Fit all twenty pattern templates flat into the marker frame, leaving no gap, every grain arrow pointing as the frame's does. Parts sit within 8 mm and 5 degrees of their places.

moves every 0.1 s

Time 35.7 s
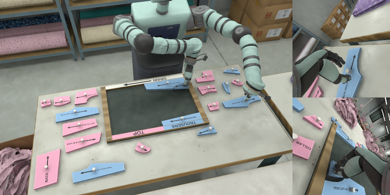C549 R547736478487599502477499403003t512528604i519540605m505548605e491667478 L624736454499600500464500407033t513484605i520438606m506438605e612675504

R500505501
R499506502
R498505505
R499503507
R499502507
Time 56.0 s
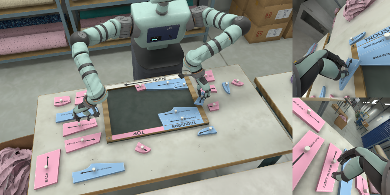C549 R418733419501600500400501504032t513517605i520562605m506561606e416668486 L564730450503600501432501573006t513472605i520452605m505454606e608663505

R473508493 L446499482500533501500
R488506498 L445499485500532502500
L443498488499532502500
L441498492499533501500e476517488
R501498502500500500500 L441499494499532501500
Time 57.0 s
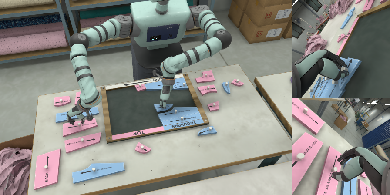C549 R411737417501600500400501504032t513517605i520562605m506561606e415670486 L515735440502600499520501598006t513472605i520452605m505454606e586674495

hold
hold
hold
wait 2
R502497502 L502498502
L503498502
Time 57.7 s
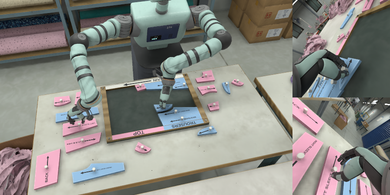C549 R411736417501600500400501504032t513517605i520562605m506561606e415670486 L515735440501600499520501598006t513472605i520452605m505454606e586675494

R502497502
hold
hold
L501501502499502500500
L501503502499503500500
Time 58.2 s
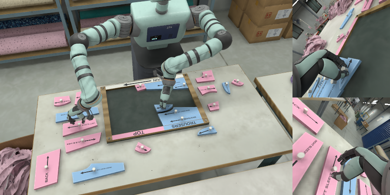C549 R411736417501600500400501504032t513517605i520562605m506561606e415670486 L515736440501600498521501598006t513472605i520452605m505454606e587675495

L501505502
L501505501500501500500
L502504499
L503503498
L503503498
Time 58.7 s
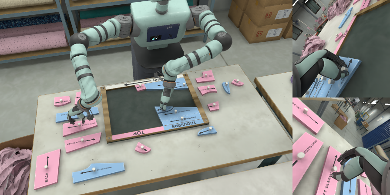C549 R411736417501600500400501504032t513517605i520562605m506561606e415670486 L516739439501600498523501597006t513472605i520452605m505454606e587677494

L502503499
hold
hold
R500503502t500504500i500498500m500497500 Lt500497499
R499509502500500501500t500506500i500495500m500494500 Lt500499500i500501500m500501500
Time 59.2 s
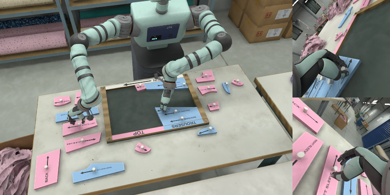C549 R411737417501600500400501504031t513517605i520562605m506561606e415670486 L516740439501600498523501597006t513472605i520452605m505454606e587678494

R499511502t500506500 Lt500501500i500499500m500499500
R500509501t500506500i500495500m500494500 Lt500501500i500498500m500498500
R501504501t500505500i500495500m500494500 Lt500502500i500498500m500497500
Rt500505500i500495500m500494500 L501497501t500503500i500497500m500497500
Rt500505500i500495500m500494500 L501487501501500501500t500506500i500494500m500493500
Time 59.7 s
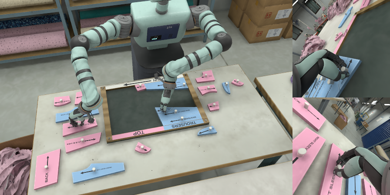C549 R411742417500600500400500504012t513527605i520553605m506550606e415672485 L516739439501600499523501597012t513475605i520449605m505451606e587678494

Rt500505500i500495500m500494500 L501479501t500510500i500489500m500488500
Rt500506499i500495500m500494499 L501484502501500501500t500508500i500490500m500488500
Rt500501499i500495500m499499499
Rt500502499i499498500m499498499 Lm500497500
Rt500506498i499499499m499497498
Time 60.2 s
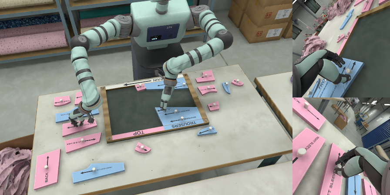C549 R411742417500600500400500504006t513528605i521548606m505547605e415672485 L516734439500600500523500597032t513483605i520439605m505438606e588675495

Rm500497499
R501497502
R501493502t500505499i499498499
R501487502 L501498501
R501477501
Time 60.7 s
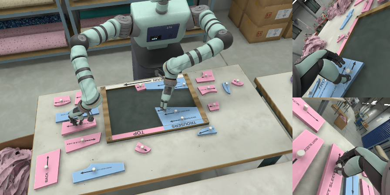C549 R411738417500600500400500504005t513530605i520549605m505546606e415671486 L516734439500600500523500597032t513483605i520438605m505438606e588675495

R501471501
R500480502
R500492502
hold
hold
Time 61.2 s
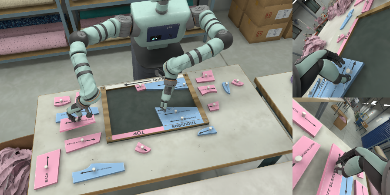C549 R411732417500600500400500504005t513530605i520549605m505546606e415668487 L516734439500600500523500597032t513483605i520438605m505438606e588675495

R509493506501500501500 L507496498500499500500
R519489512501500502500 L515494493500497500500
R533491521501499502500 L528494486500495500500
R544496530502499502500 L538497481500493500500
R548498534 L543499478500492500500
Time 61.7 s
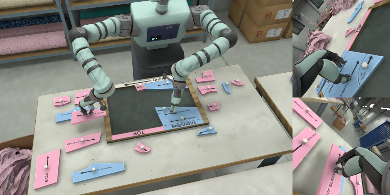C549 R426730427496600502400496503005t513530605i520549605m505546606e415663488 L530733431500600500514500599032t513483605i520438605m505438606e593675496

R546498536501499500500 L543499477500492500500
R543498539 L542498478499492500500e514509503
R540498541501499500500 L542498478499492500500
R538498541 L543499478500492500500
R535498542501499499500 L543498478500492500500
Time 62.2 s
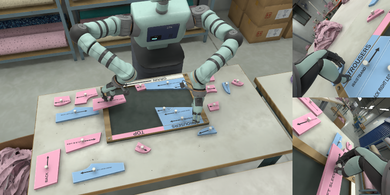C549 R448730449496600502400496501005t513530605i520549605m505546606e417660488 L553733418500600501499499600032t513483605i520438605m505438606e601678498

R532498544t499504499e506502495 L543498478499492500500
R529499544501499499500e508504493 L540499479499492499500
R523500537e508503493 L530504484499494499500
R516502529e508504493 L519508491499497500500
R509510518501500500500e505509492 L509506497
